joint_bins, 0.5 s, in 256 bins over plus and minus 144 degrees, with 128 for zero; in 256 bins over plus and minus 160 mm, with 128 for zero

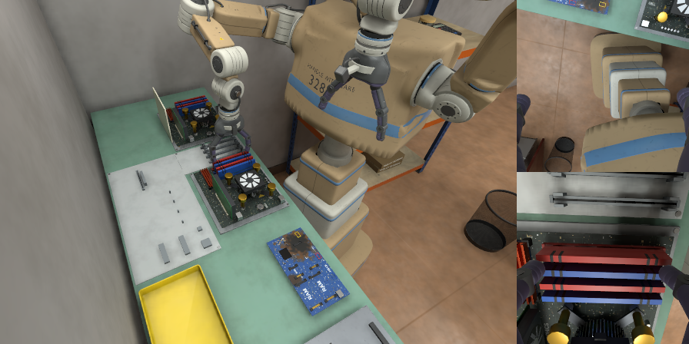R joints 108 23 -111 115 -71 7 16, 345 -183 66, 0 0 -100, -97 26 0, 102, tips 0 -60 146, 0 59 147. L joints 160 17 -111 108 -70 62 -90, 280 153 352, 0 0 -100, 0 -100 0, 126, tips 0 75 146, 0 -74 147. Torso joints 459. Base. Camera 796 400 719, -50 -50 -71, -73 68 3

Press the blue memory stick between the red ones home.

126 126 126 126 130 126 128 207 128 128 128 128 128 128 128 128 128 128 128 128 128 255 128 128 128 128 128 128 128 128 128 128
